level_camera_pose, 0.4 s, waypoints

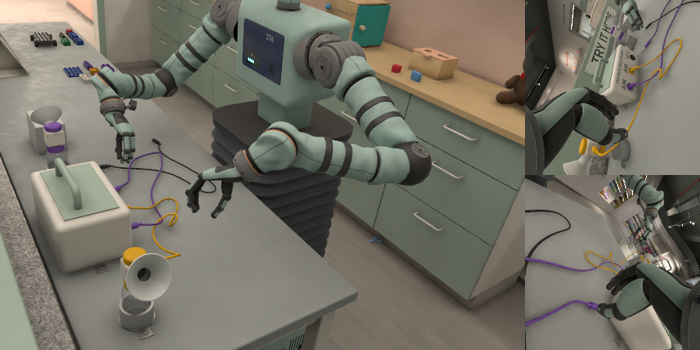R -298 628 1094, -4 96 -29, 62 -20 -76, 26, tips 13 20 104, 18 59 105, 4 59 105. L -54 556 790, -22 94 -25, 96 17 -21, 26, tips 12 -20 105, 18 -59 105, 4 -59 105. Base. Camera 708, 6 51 86, 99 -11 0
R425657523496596471562480424026t500500500i500500500m500500500 L487639448478594475596517479026t500500500i500500500m500500500 B500500500

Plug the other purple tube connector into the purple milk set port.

R433653510484593467590500457026i500501501
